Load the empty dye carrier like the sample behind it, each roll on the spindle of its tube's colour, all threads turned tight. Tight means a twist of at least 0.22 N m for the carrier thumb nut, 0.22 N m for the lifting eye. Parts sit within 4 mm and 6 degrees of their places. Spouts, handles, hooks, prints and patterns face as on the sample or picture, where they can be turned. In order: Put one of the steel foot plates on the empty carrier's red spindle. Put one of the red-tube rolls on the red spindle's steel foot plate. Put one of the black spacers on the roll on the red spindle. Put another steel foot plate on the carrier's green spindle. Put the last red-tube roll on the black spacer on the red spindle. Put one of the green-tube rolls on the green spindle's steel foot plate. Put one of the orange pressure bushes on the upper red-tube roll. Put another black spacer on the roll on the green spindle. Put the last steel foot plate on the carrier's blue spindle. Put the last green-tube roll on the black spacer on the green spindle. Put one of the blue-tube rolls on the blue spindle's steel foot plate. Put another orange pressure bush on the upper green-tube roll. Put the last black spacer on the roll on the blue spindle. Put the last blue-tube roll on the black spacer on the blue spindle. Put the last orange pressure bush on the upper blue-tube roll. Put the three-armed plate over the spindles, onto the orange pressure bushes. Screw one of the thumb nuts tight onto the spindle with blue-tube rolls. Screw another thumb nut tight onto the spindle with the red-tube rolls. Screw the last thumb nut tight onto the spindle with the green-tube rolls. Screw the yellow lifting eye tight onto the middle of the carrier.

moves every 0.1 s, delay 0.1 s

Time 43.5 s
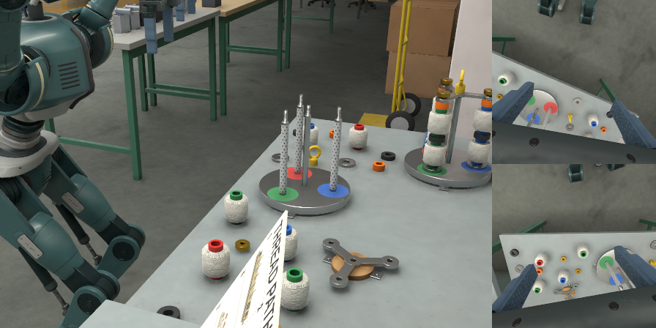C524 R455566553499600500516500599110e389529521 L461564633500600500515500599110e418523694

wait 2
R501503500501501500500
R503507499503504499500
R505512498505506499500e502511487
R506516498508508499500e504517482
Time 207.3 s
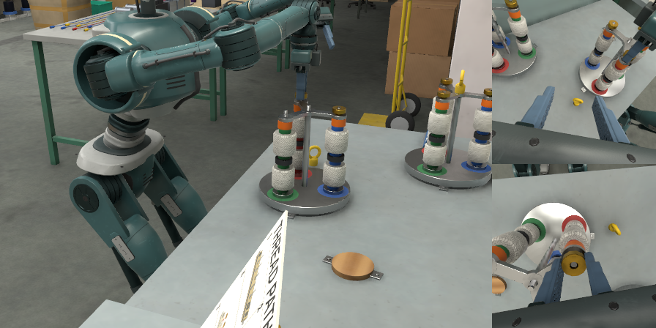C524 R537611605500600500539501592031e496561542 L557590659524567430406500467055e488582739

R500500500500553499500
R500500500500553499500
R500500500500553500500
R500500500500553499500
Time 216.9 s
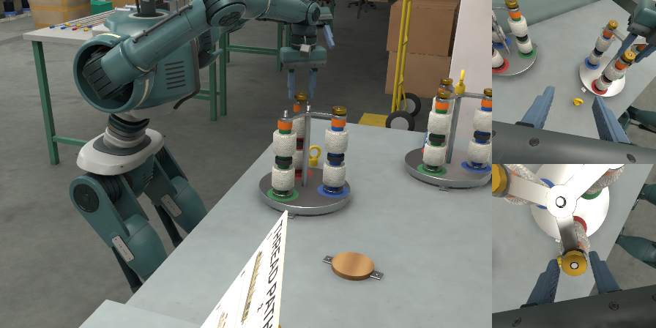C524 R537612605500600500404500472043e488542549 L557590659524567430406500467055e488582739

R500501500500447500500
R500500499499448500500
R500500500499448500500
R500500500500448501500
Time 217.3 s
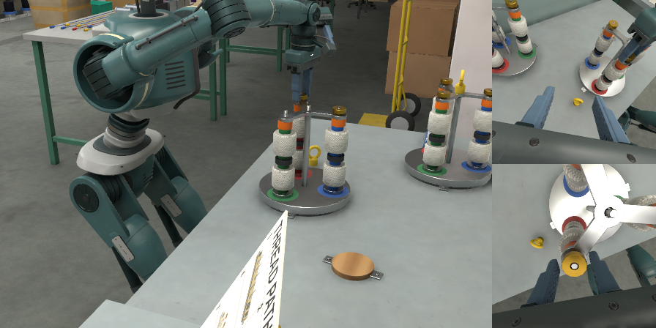C524 R537612605500600499461499408043e491548545 L557590659524567430406500467055e488582739

R500500500500447501500
R500500500500447500500
R500500500500448500500
R500500500500449500500e502506498
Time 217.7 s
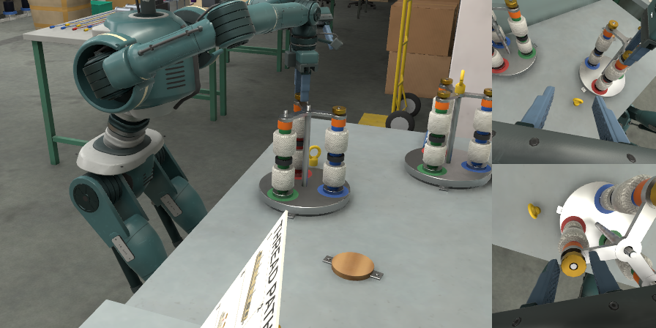C524 R537612605500600499539500408043e493553543 L557590659524567430406500467055e488582739

R500500500500448500500
R500500500500447500500
R500500500500448500500
R500500500500448500500
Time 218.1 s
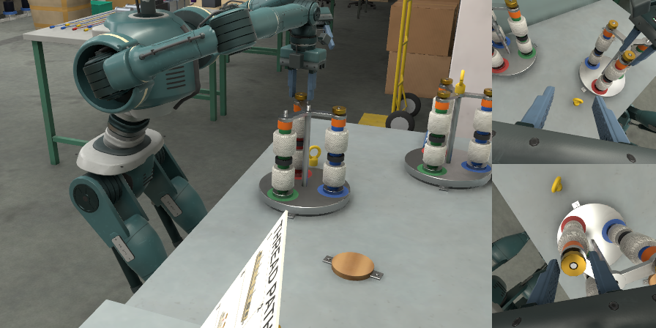C524 R537612605500600500588500453043e494556543 L557590659524567430406500467055e488582739

R500500500500447500500
R500501500500448500500
R500500500499448500500
R499500500499447500500
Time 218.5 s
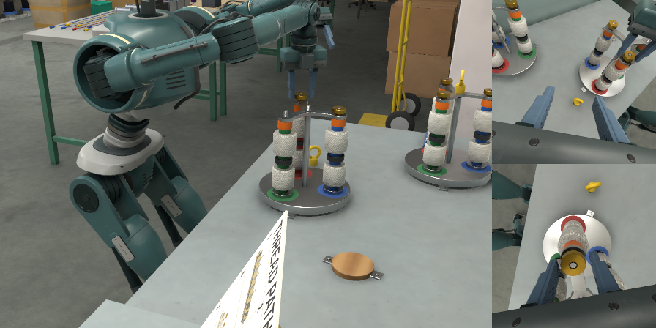C524 R537612605500600500595500530043e495560542 L557590659524567430406500467055e488582739

R500500501500447501500
R500500500500448501500
R500500500500448500500e501503500
R500500500500448500500
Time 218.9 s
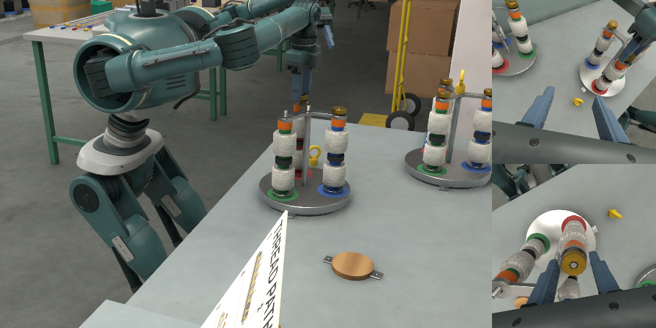C524 R537612605500600500537500593043e496563542 L557590659524567430406500467055e488582739

R500500500499449500500
R500501500499456500500
R500500500500467500460
R500500500500494500460
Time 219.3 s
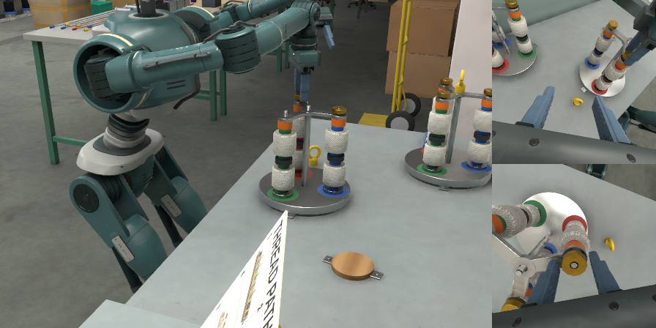C524 R537612605500600499468500595042e497565542 L557590659524567430406500467055e488582739

R500500500500521500461
R500500500500539500500
R500500500500548500500
R500500500500552500500
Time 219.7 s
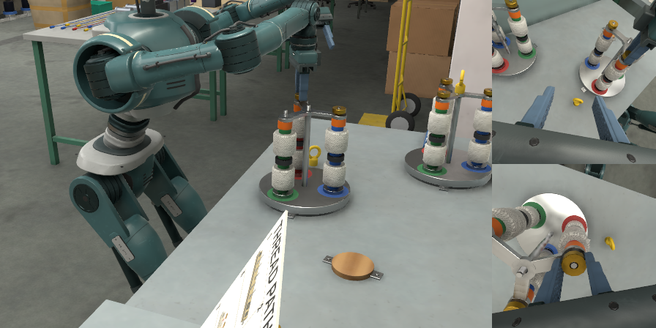C524 R537612605500600500493500600031e497564542 L557590659524567430406500467055e488582739

R500500500500553500500
R500500500500552499500
R500500500500552499500e497490500
R500500500500553499500
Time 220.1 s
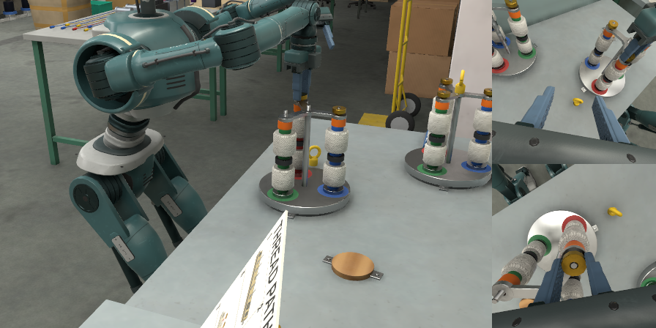C524 R537612605499600499566501575031e496562542 L557590659524567430406500467055e488582739

R500500500500552499500
R500500500500552499500
R501500500500553499500
R501500500500552499500
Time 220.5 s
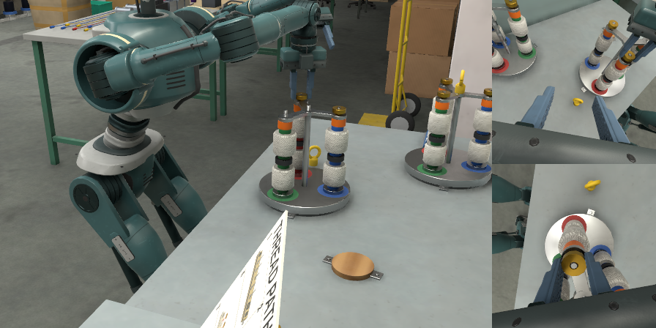C524 R537612605499600500600501496031e495558543 L557590659524567430406500467055e488582739

R501500500500553499500
R501500500500553499500
R501500500500553499500e496488502
R501500500500553499500
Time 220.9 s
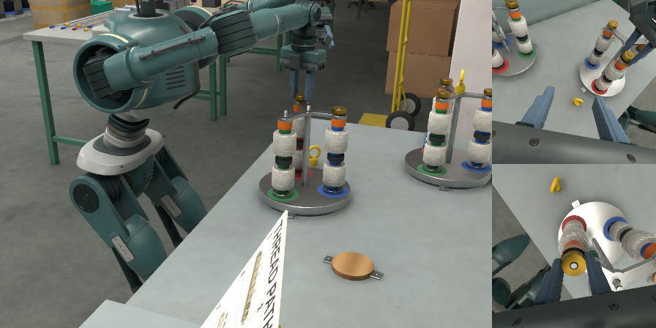C524 R537612605499600500567501426031e494554543 L557590659524567430406500467055e488582739

R501500500499552499500
R501500500499552499500
R501500500499552499500
R501500500499553499500
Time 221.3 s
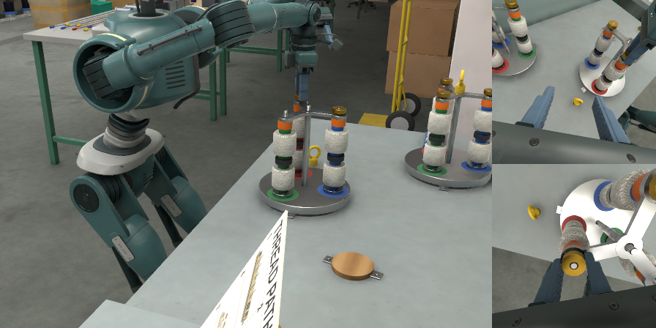C524 R537612605499600500496500400031e492550544 L557590659524567430406500467055e488582739

R501500500499553499500
R501500500499552500500e493486507
R501500500500552500500
R501500500500553500500
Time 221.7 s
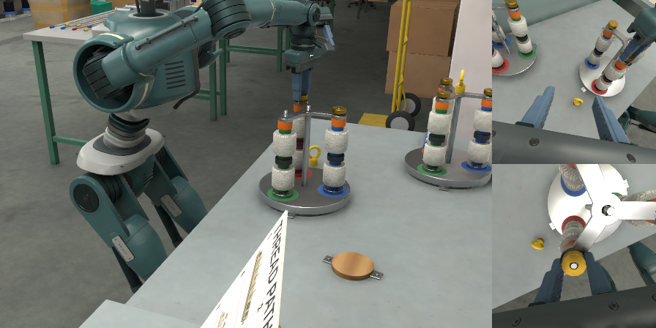C524 R537612605500600500426500433031e490545547 L556590659524567430406500467055e488582739

R501500500500553500500
R501500500500553500500
R501500500500551500500
R501500500500544500500
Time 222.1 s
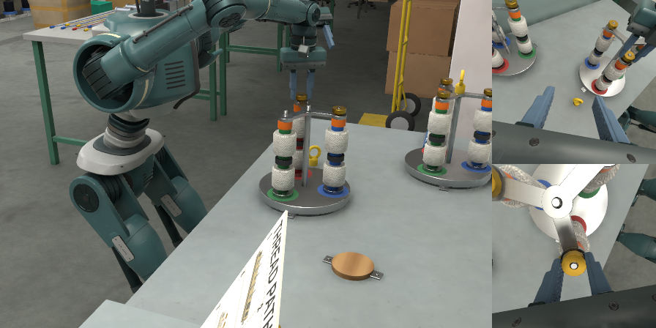C524 R537612605500600500400500506031e487540550 L557590659524567430406500467055e488582739

R501500500500535500500
R501500500500520500500
hold
hold
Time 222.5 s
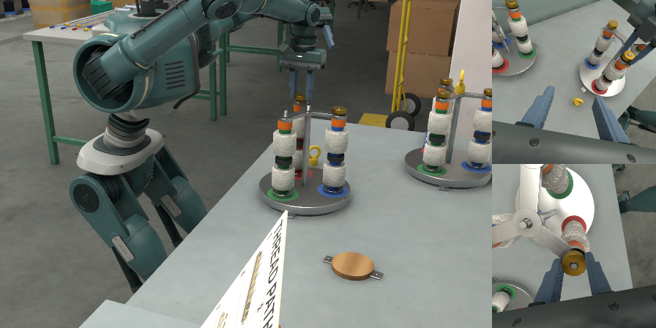C524 R537612605500600500411500546031e486538552 L557590659524567430406500467055e488582739

R501500500499486500512
R501500500499471500500
R500500500500458500500
R499500500500451500500
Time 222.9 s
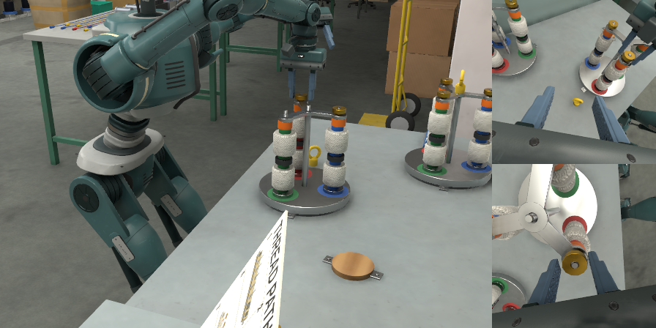C524 R537612605500600499402500520043e487540550 L557590659524567430406500467055e488582739

R499501500500448500500
R500500500500447500500
R500500500500448500500
R500500500500448500500
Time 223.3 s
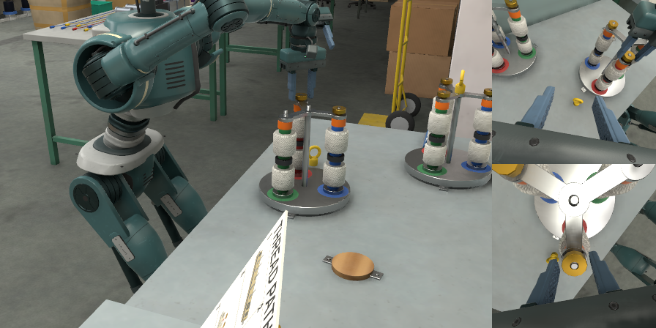C524 R537612605500600500417500444043e490546546 L557590659524567430406500467055e488582739

R500500500499448500500
R500500500499448500500
R500500500500447500500
R500500500500447501500
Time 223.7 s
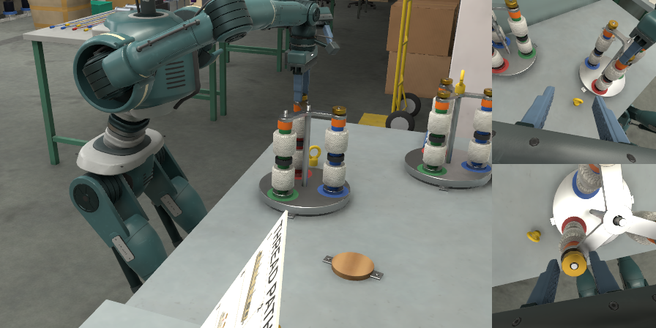C524 R537612605500600499481499402043e492551544 L557590659524567430406500467055e488582739

R500500500500448500500e503507498
R500500500500448500500
R500500500500448500500
R500500500500448500500
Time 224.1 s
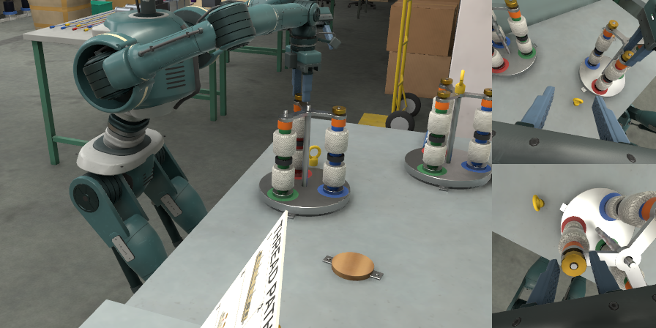C524 R537612605500600500556500417043e494554543 L557590659524567430406500467055e488582739

R500500500500448500500
R500501500499447500500
R500500500500448500500
R500500500500448501500
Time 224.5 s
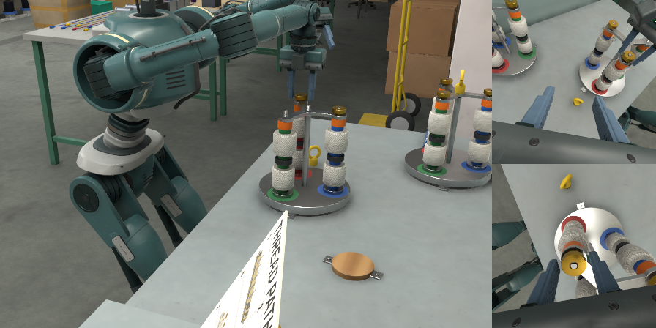C524 R537612605500600500598500482043e495559542 L557590659524567430406500467055e488582739

R500500500500448500500
R500501500500447500500
R500500500500448500500
R500500500499449500500e501503501
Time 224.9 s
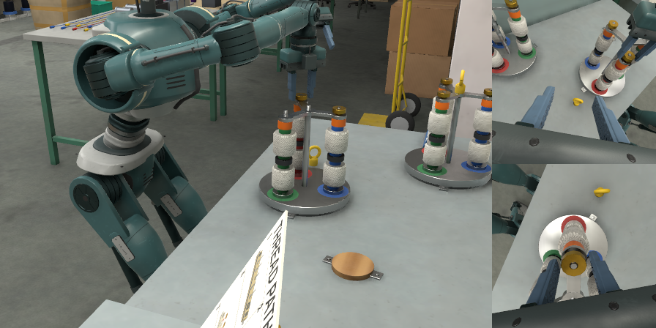C524 R537612605500600500582500557043e496562542 L557590659524567430406500467055e488582739

R500500500499455500500
R500500500500467500460
R500500500500494500460
R500500500500520500460
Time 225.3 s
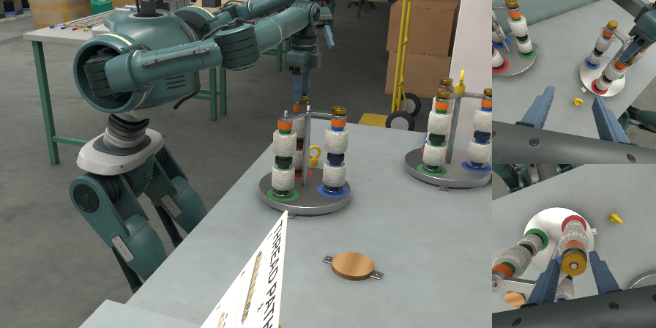C524 R537612605500600500539500592036e496563542 L557590659524567430406500467055e488582739

R500500501500538500500
R500500500500547500500
R500500500500550500500
R500500500501550500500
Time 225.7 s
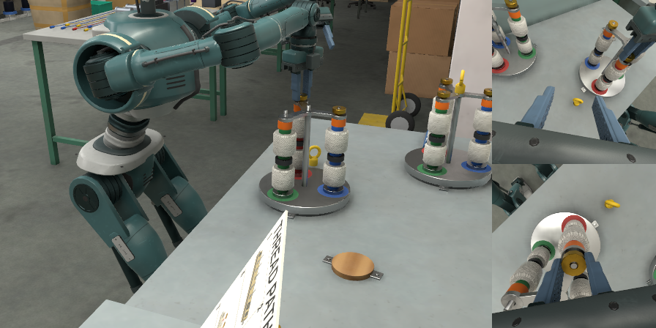C524 R537612605500600499584501555031e496561542 L557590659524567430406500467055e488582739

R500500500501550500500
R500500500500551499500e497490501
R500500501500551499500
R501500501500551499500
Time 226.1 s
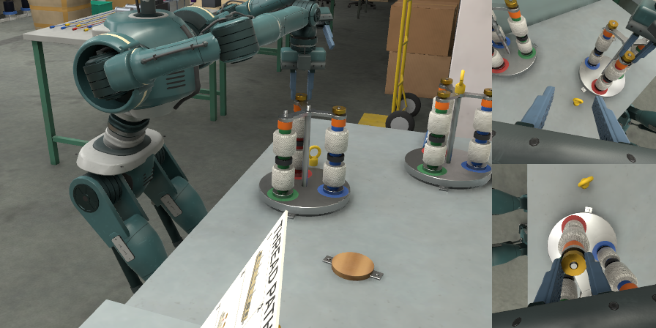C524 R537612605499600500598501482031e495558542 L557590659524567430406500467055e488582739

R501500500500550499500
R501500500500551499500
R501500500500551499500
R501500500500551499500e496488504
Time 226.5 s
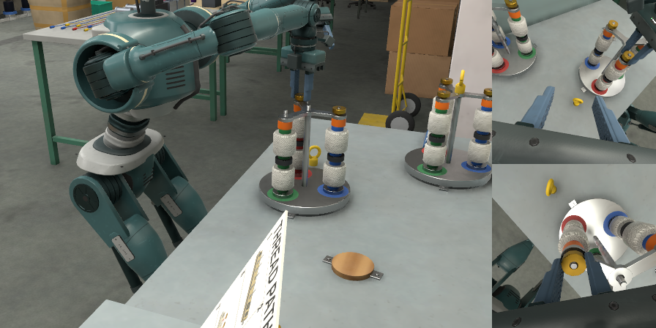C524 R537612605499600500559500419031e494554543 L557590659524567430406500467055e488582739

R501500500500551499500
R501500500500552499500
R501500500500552499500
R501500500500552500500
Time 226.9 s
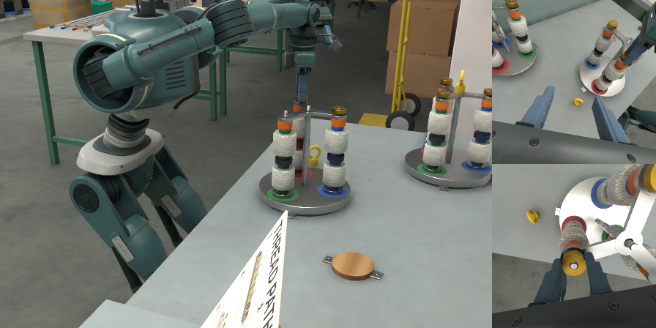C524 R537612605500600500487500401031e492550545 L557590659524567430406500467055e488582739

R501500500500552500500
R500500500500552500500
R500500500500553500500
R500500501500551500500
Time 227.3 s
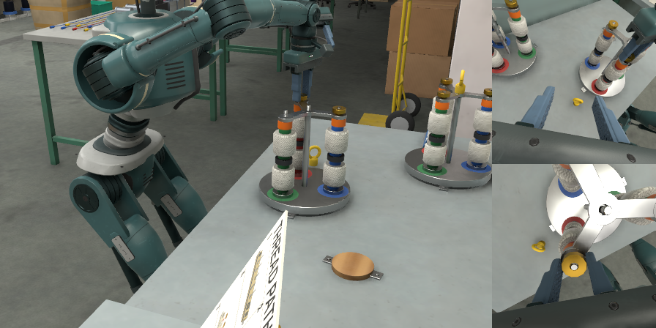C524 R537612604500600499422500437032e490545547 L557590659524567430406500467055e488582739

R500500501500544499500
R500500500500535500500
R500500500501520500500
hold
